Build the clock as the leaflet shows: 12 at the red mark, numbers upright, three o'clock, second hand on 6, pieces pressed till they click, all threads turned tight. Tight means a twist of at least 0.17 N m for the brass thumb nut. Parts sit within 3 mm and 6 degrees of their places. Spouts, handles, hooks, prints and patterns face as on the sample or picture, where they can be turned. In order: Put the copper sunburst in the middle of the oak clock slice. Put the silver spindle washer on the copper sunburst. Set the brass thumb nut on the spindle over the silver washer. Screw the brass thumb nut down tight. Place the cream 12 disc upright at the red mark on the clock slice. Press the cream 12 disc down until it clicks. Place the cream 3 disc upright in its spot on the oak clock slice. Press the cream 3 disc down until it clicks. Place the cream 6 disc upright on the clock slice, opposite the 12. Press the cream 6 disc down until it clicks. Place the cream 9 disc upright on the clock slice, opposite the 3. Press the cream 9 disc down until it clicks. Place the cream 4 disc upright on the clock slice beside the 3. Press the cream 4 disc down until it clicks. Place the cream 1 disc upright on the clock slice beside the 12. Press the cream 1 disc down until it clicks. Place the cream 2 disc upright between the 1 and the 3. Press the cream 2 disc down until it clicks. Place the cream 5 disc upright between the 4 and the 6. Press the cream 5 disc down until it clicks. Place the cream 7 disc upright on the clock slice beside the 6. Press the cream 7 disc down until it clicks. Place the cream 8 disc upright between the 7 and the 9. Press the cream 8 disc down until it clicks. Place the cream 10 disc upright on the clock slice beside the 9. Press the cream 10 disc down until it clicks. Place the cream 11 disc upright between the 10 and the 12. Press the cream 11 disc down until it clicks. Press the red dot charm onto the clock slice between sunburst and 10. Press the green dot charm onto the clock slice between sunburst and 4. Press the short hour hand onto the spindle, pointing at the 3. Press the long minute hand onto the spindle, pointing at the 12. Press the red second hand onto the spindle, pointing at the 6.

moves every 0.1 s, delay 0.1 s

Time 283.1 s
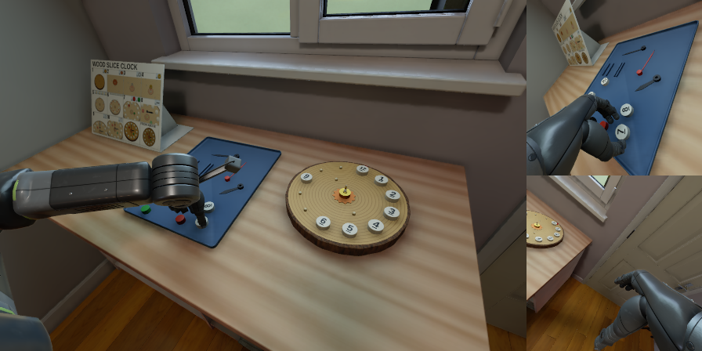C540 R606530228500600501547499589096t515488623i521606624m504606625r487607622l472604602e618542163 L447611342500600500553500415038t515480624i524427625m506427625r490460566l479461559e384555300 E529530

L500499501500492500500
hold
L499499499
hold
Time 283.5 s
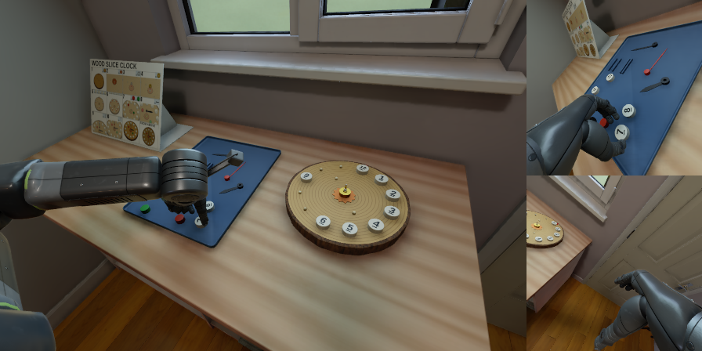C540 R605530228500600501547499589096t515488623i521606624m504606625r487607622l472604602e618542163 L447611342500600500561500421038t515480624i524427625m506427625r490460566l479461559e387553303 E529530

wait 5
L500501500
L499503500
L499507500
L499510500t500497500i500502500m500502500
